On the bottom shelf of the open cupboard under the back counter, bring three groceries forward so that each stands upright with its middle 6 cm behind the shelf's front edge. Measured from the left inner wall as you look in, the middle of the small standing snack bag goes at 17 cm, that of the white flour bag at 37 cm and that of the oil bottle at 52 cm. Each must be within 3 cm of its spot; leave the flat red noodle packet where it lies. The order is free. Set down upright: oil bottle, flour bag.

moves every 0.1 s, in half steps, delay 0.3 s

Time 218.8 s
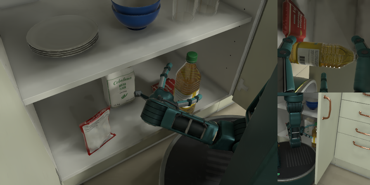C544 R530648406555516582549415483148t500414652i575543652m425543651e571638344

R468504497496492527500t500498499i502501499m499501499
R471508507494490530500
R472512512493490534500t500498499i502501499m499501499
R474512513492490536500
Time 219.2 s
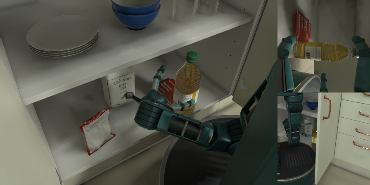C544 R523647401551524583560421487148t500413651i575543651m424544651e567637344

R474510513492490536500
R473508510494490537500t500498499i501501499m498501499
R473510508494490537500
R473508508494490537500t500498499i502501499m498501499
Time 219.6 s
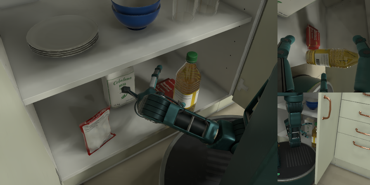C544 R516650403536540584578438496148t500411650i577545650m424544650e570637344

R474506506493490534500
R474504506493490534500t500498499i502501499m498501499
R475504504492490536500t500499499i501500499
R476502503494490537500t500498499i502501498m498501498
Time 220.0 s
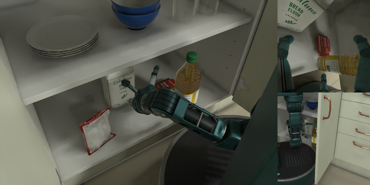C544 R510652405520551584591458503148t500409649i578545649m422545649e575638344

R476502500494490537500t500499500i501500499m499500499
R476500500492492536500t500498498i502501498m498501498
R477500501492492536500
R477500498492492536500t500498498i502501498m498501498
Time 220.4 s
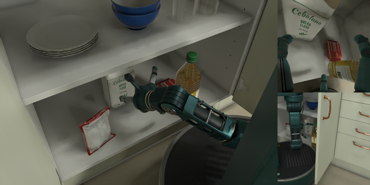C544 R503653406497559581598488512148t500407648i580546648m420546648e581638342

R477500494492492536500t500498498i502501498m497501498
R477498491492494536500t500498499i502501499
R479498492493494534500t500498499i502501499m498501499
R483498493495494528500
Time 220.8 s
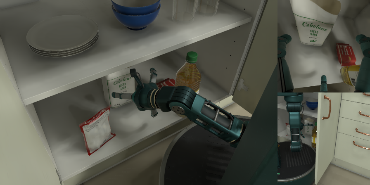C544 R497653405477560576597515518148t500405646i582547646m418547646e586638340

R489498492495496521500
R492498494498498513500
hold
hold
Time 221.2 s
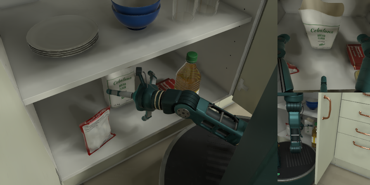C544 R493652403462557572591536520148t500403645i583548645m416548645e590638338

hold
R491504516
R483508532
R473512545
